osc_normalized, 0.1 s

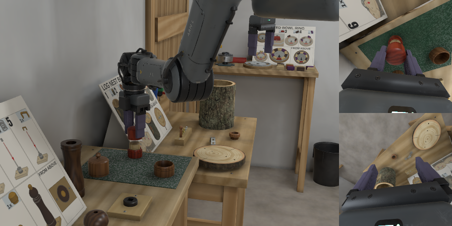R 408 -448 301, 0 0 -100, 0 100 0, 94. L 535 34 81, 0 0 -100, -100 9 0, 45. Base. Camera -389 854 487, 66 -70 -27, -72 -69 1

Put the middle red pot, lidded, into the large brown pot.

[0.000, 0.000, 0.000, 0.000, 0.000, 0.000, -1.00, 0.004, 0.004, -0.026, 0.000, 0.000, 0.000, 0.26, 0.000, 0.000, 0.000]
